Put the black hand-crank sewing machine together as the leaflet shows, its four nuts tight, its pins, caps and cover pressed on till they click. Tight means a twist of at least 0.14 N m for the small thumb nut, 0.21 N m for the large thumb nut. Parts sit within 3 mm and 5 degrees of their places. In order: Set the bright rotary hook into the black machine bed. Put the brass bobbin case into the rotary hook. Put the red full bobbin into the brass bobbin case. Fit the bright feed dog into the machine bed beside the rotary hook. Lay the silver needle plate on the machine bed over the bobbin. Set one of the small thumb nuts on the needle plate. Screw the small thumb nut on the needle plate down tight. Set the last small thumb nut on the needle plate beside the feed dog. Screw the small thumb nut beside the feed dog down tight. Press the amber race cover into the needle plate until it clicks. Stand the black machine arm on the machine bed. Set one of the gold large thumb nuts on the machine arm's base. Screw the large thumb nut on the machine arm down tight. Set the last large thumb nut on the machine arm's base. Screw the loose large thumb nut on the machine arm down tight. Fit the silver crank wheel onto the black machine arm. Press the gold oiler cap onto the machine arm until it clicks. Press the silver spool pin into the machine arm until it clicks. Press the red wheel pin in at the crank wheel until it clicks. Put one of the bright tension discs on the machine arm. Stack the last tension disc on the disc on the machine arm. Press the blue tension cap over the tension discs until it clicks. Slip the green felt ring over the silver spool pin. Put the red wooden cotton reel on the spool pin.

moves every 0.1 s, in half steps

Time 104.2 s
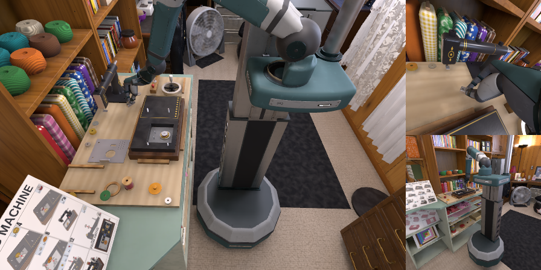C549 R424663446476594477429499570000t515539623i517555625m506544563e494535431

R505502518
hold
B496500498
B483500491
Rt503513495 B468501482
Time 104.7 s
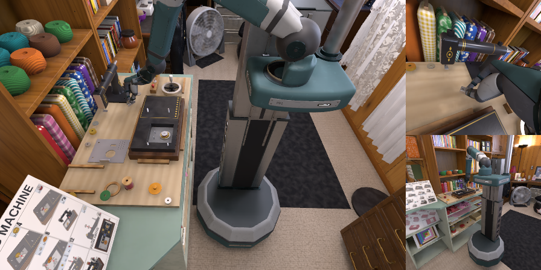C549 R424662448476594477429499571000t515539623i517555625m506544563e494535433

B457501476
B459501480
R508502519498498500500 B472501487
B487500496
B487500508
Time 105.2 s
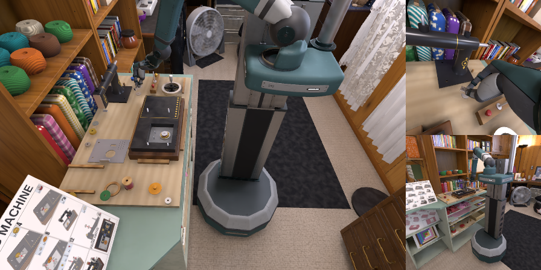C549 R427663475475594478434500575000t516539623i517555625m506544563e496535454

B474500518
R509502527 B462500523
B460499524
B470500519
hold
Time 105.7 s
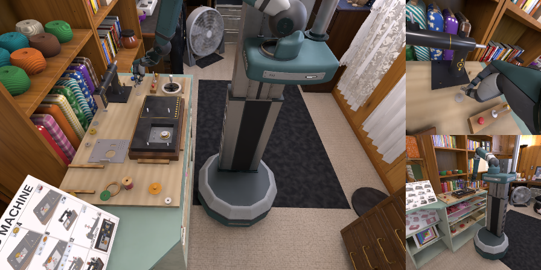C549 R426663482476594476428500570000t516539623i517555625m506544563e497535466

hold
hold
hold
hold
hold
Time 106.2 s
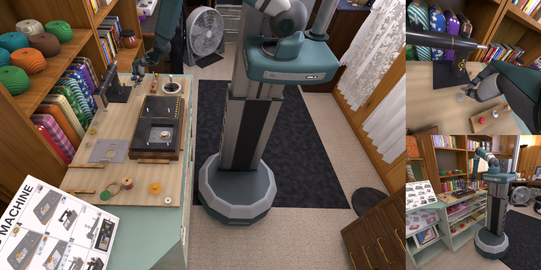C549 R426663481476594477428499570000t516539623i517555625m506544563e497535466

hold
hold
hold
R505500518t504513495
R506482514498498498500
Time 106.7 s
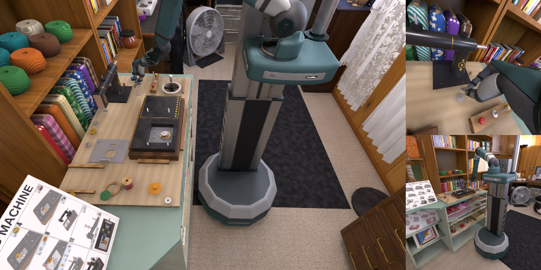C549 R426662481476594477428499570000t516539624i517555625m506544563e497535466

R508464510496498494500
R508462506494498486500
R508472502489496478500
R508480496487496472500
R510486492487496468500
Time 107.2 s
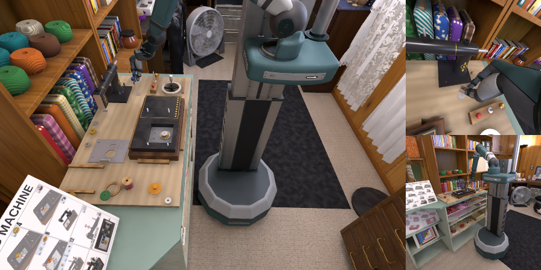C549 R427655477491595471428514568000t517539624i517555625m506545563e500528463

R510492490487494464500
R510496490487494464500
R508498488489490466500
R509498484489486468500
R509498482491482470500
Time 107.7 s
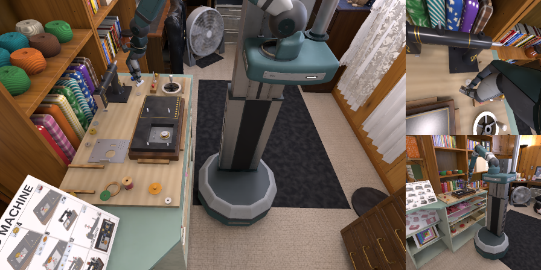C549 R430653470522591464432541561000t517539624i517555625m506545563e498529460

R509500480493476472500
R507500478495472478500
R505500478495468482500
R505500478496466486500
R507502478496464488500
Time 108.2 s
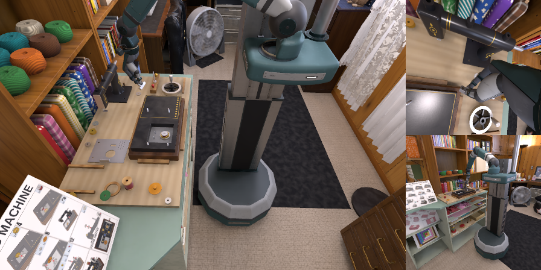C549 R433652464546583470429555545000t517539624i517555625m506545563e495534457

R505500480498464492500
R505500480498464496500t501513496i501485494
R505500480498464498500
R505500482498464498500
R505500482498464498500
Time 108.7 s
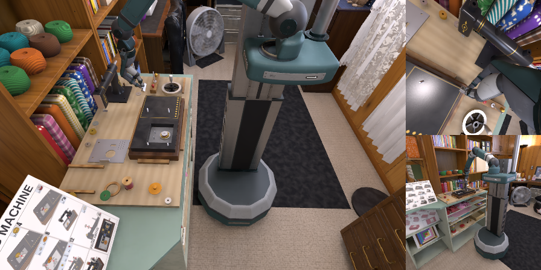C549 R435652459559580488422560517000t517539624i516555625m506545563e494535454

R505500482498464498500
R505498482498464500500
R507498482498464500500
R507500482498464500500
R505500482498464500500
